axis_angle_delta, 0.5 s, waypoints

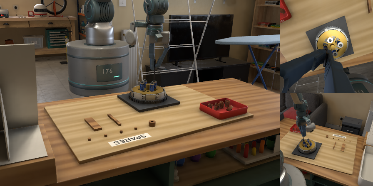R 495 58 164, 0 0 -100, -61 -79 0, 4. Base. Camera 1462 -563 431, -82 47 -32, 49 87 1

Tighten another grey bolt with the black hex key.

position: -0.1 -0.2 -0.4; rotation: 0.00 0.00 -1.00 10.3; gripper: 0.0
base: 0.0 0.0 0.0
